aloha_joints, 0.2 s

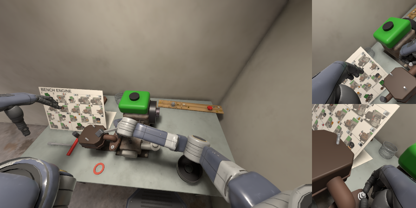R joints -21 48 -60 78 19 -69 58, 384 255 107, -12 23 -97, 87 50 0, 2, tips 15 34 106, 19 58 107, 7 44 68, -10 40 60, -21 39 55. L joints 102 72 -39 110 95 -107 -7, 297 434 362, 0 0 -100, -98 17 0, 96, tips 15 12 123, 21 -106 124, 4 -106 125, -13 -107 122, -28 -104 102. Torso joints 554. Base. Head 5 47. Camera 111 8 675, 68 5 -73, 8 -100 0
[1.784, 1.264, -0.675, 1.925, 1.654, -1.867, -0.126, 1.00, 0.015, 0.012, 0.123, 0.021, -0.106, 0.124, 0.004, -0.106, 0.125, -0.013, -0.107, 0.122, -0.028, -0.104, 0.102, -0.363, 0.829, -1.054, 1.360, 0.335, -1.201, 1.019, 0.02, 0.015, 0.034, 0.106, 0.019, 0.058, 0.107, 0.007, 0.044, 0.068, -0.010, 0.040, 0.060, -0.021, 0.039, 0.055, 0.554, 0.000, 0.000, 0.000, 0.081, 0.821]

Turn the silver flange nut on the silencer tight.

[1.782, 1.264, -0.676, 1.925, 1.653, -1.866, -0.125, 1.00, 0.015, 0.012, 0.123, 0.021, -0.106, 0.124, 0.004, -0.106, 0.125, -0.013, -0.107, 0.122, -0.028, -0.104, 0.102, -0.316, 0.862, -1.059, 1.311, 0.547, -1.103, 0.711, 0.06, 0.017, 0.031, 0.106, 0.019, 0.060, 0.107, 0.007, 0.044, 0.070, -0.010, 0.040, 0.061, -0.021, 0.039, 0.056, 0.554, 0.000, 0.000, 0.000, 0.080, 0.821]
